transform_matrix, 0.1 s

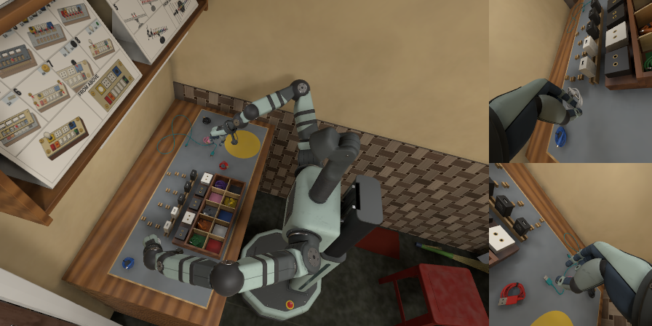R 502 -285 162, 1 1 -100, 100 -1 1, 14, tips 13 21 104, 13 58 105, 5 37 63, -8 34 56. L 600 237 83, 0 -1 -100, -66 75 -1, 0, tips 13 -31 104, 14 -48 105, 5 -37 54, -8 -35 47. Base. Camera 292 559 1224, 4 -59 -81, -97 -21 10
right matrix: 0.007 1.000 0.013 0.502 1.000 -0.008 0.010 -0.285 0.010 0.013 -1.000 0.162; gripper: 0.014; thumb: 0.013 0.021 0.104; index: 0.013 0.058 0.105; middle: 0.005 0.037 0.063; ring: -0.008 0.034 0.056
left matrix: -0.753 -0.658 -0.001 0.600 -0.658 0.753 -0.010 0.237 0.007 -0.007 -1.000 0.083; gripper: 0.000; thumb: 0.013 -0.031 0.104; index: 0.014 -0.048 0.105; middle: 0.005 -0.037 0.054; ring: -0.008 -0.035 0.047
base: 0.000 0.000 0.000

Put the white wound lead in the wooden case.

right matrix: 0.008 1.000 0.013 0.502 1.000 -0.008 0.010 -0.285 0.010 0.013 -1.000 0.162; thumb: 0.013 0.020 0.104; middle: 0.005 0.037 0.062
left matrix: -0.759 -0.652 0.000 0.548 -0.652 0.759 -0.002 0.204 0.001 -0.001 -1.000 0.087; thumb: 0.014 -0.041 0.101; index: 0.015 -0.039 0.102
